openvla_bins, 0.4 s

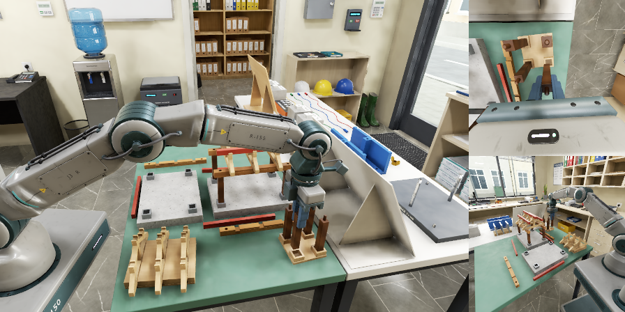R 163 161 739, -1 87 49, 27 47 -84, 17. Base. Camera 637, 0 -87 -49

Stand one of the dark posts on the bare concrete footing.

65 92 148 128 133 130 0 128 128 128
